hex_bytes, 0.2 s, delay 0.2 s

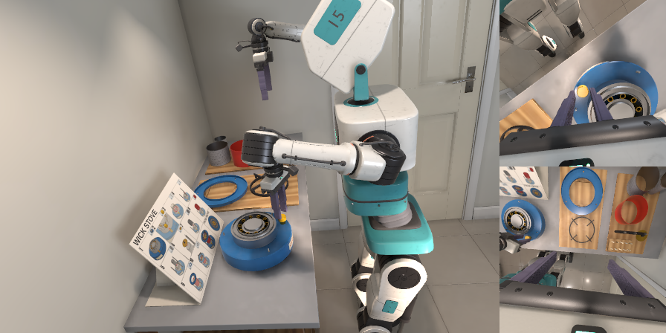R 8 366 1370, 0 100 0, 17 0 99, 128. L -12 718 1000, 0 100 0, -53 0 -85, 37. Base. Camera 829, -8 45 89, 98 18 0

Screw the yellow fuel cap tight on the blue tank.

80080080080080080000080A8048008027F9332B6D800800800
